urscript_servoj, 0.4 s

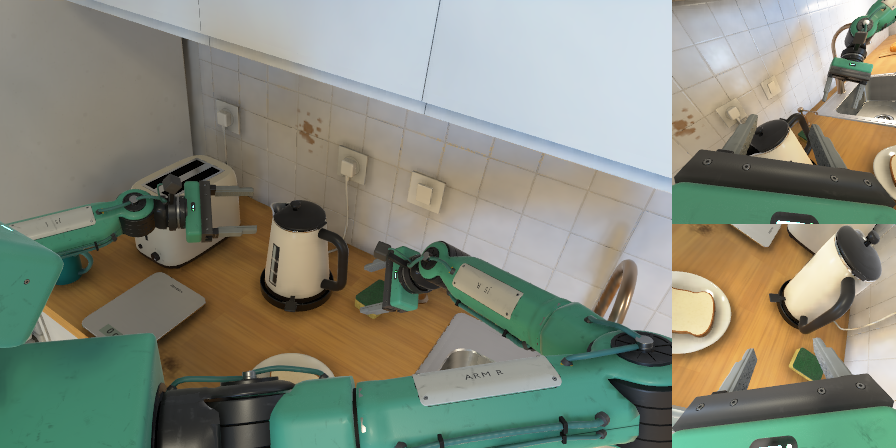R joints 38 106 -56 114 -51 33 -94, 486 -503 1088, 56 42 -71, 83 -25 50, 78. L joints 78 7 -83 79 -38 16 -97, 617 -275 1200, 7 -99 -7, -85 -2 -53, 71. Torso joints 723. Camera -225 -245 1777, 79 -20 -58, -19 -98 7
servoj([0.6628, 1.8505, -0.9702, 1.9958, -0.8947, 0.5761, -1.6393]) # right
rq_move(74) # right
servoj([1.3645, 0.1207, -1.4543, 1.3832, -0.6556, 0.2817, -1.6994]) # left
rq_move(90) # left
set_torso([0.723])

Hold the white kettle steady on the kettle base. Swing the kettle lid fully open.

servoj([0.7004, 1.7082, -1.0828, 1.8116, -0.5691, 0.5214, -1.6079]) # right
rq_move(88) # right
servoj([1.2830, 0.0380, -1.5046, 1.3872, -0.5599, -0.1752, -1.5636]) # left
rq_move(104) # left
